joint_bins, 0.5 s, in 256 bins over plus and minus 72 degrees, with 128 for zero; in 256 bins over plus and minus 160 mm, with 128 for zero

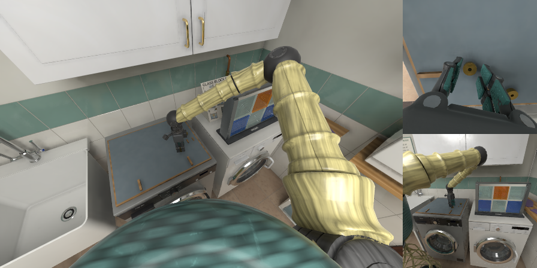R joints 105 17 54 107 -83 -56 -8, 647 49 908, 0 0 -100, 100 3 0, 42. Torso joints 743. Base. Head -8 48. Camera 128 -11 1590, 66 -9 -75, -14 -99 0

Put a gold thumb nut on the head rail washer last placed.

126 127 126 127 126 130 129 95 128 128 128 128 128 128
